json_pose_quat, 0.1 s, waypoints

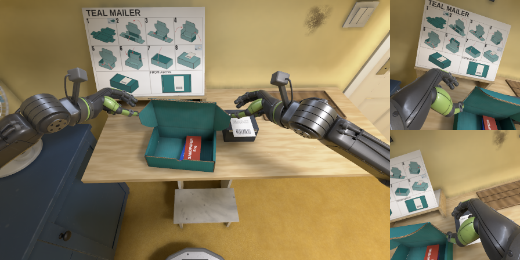R 510 -130 1044, 30 71 -64, 92 -40 -1, 40, tips 15 19 124, 23 75 125, 6 74 125, -10 41 66, -22 39 60. L 518 194 1044, 26 -72 -64, -94 -35 2, 40, tips 15 -19 124, 24 -75 125, 6 -74 126, -10 -41 66, -21 -40 59. Base. Head 0 49. Camera 101 0 1411, 66 0 -75, 0 -100 0
{"right": {"position": [0.510, -0.130, 1.044], "rotation": [0.237, -0.758, -0.494, -0.353], "gripper": 0.040, "thumb": [0.015, 0.019, 0.124], "index": [0.023, 0.075, 0.125], "middle": [0.006, 0.074, 0.125], "ring": [-0.010, 0.041, 0.066], "little": [-0.022, 0.039, 0.060]}, "left": {"position": [0.518, 0.194, 1.044], "rotation": [0.248, 0.746, -0.514, 0.343], "gripper": 0.040, "thumb": [0.015, -0.019, 0.124], "index": [0.024, -0.075, 0.125], "middle": [0.006, -0.074, 0.126], "ring": [-0.010, -0.041, 0.066], "little": [-0.021, -0.040, 0.059]}, "base": [0.000, 0.000, 0.000], "head": [0.000, 0.849]}

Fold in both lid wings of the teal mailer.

{"right": {"position": [0.515, -0.132, 1.043], "rotation": [0.248, -0.744, -0.523, -0.334], "thumb": [0.015, 0.020, 0.124], "little": [-0.021, 0.039, 0.060]}, "left": {"position": [0.523, 0.197, 1.043], "rotation": [0.256, 0.732, -0.543, 0.322], "gripper": 0.041, "index": [0.024, -0.076, 0.125], "middle": [0.006, -0.073, 0.125]}, "head": [-0.011, 0.847]}
